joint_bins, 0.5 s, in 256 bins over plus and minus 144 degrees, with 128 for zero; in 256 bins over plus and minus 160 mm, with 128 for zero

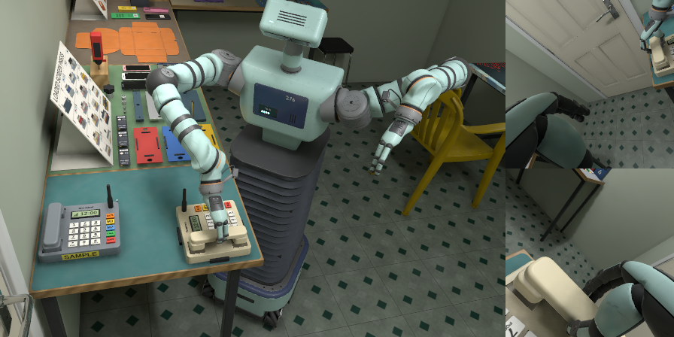R joints 106 38 -97 83 -109 44 -155, 593 22 74, -1 1 -100, 77 64 0, 30, tips 13 17 105, 20 60 105, 6 60 105. L joints 62 134 -31 123 144 -68 31, 378 361 312, 0 0 -100, -98 19 0, 81, tips 13 10 103, 18 -89 104, 3 -90 105. Torso joints 207. Base. Camera 1342 328 933, -75 -24 -61, -38 92 11

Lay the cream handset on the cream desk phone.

127 128 128 128 127 127 129 49 128 128 128 128 128 128 128 128 128 128 128 128 128 128 128 128 255 128 128 128 128 128 128 128 128 128 128 128 128 128
